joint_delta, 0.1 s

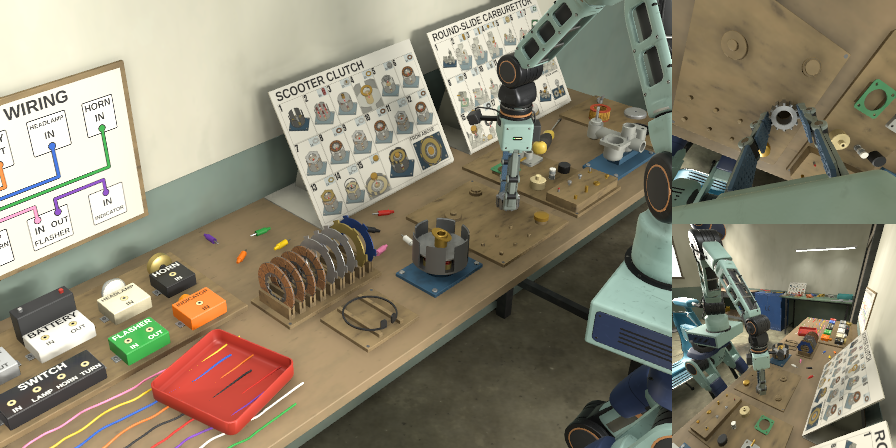R joints 45 37 17 107 -17 38 -52, 438 -250 862, 0 0 -100, 57 -82 0, 47. Torso joints 354. Base. Camera -227 1211 1778, 52 -67 -53, -80 -60 -2

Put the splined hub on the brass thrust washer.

R511462514495517542486492 B500500500
